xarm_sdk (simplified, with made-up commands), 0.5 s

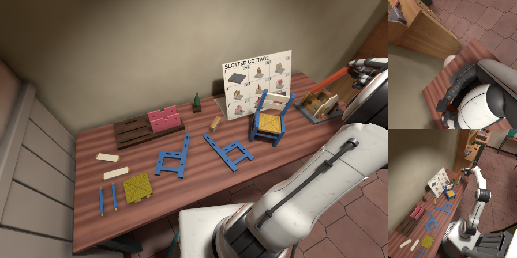R 597 -588 326, 94 10 -33, -17 -71 -69, 14, tips 22 47 177, 34 81 178, 9 83 178, -14 61 79, -31 59 72. Base. Camera 17 146 726, 63 -6 -78, -10 -99 0
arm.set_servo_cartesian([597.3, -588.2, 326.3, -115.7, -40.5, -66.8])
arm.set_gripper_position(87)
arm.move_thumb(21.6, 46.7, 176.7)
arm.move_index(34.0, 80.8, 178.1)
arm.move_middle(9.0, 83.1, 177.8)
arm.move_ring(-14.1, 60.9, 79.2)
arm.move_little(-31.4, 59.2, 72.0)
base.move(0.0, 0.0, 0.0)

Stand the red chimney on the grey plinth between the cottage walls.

arm.set_servo_cartesian([613.7, -603.5, 322.7, -123.8, -57.2, -50.0])
arm.set_gripper_position(0)
arm.move_thumb(25.6, 84.6, 161.7)
arm.move_index(30.7, 64.1, 171.2)
arm.move_middle(7.6, 64.3, 168.0)
arm.move_ring(-14.2, 60.7, 79.3)
arm.move_little(-30.3, 59.2, 72.6)
base.move(0.0, -0.1, 0.0)
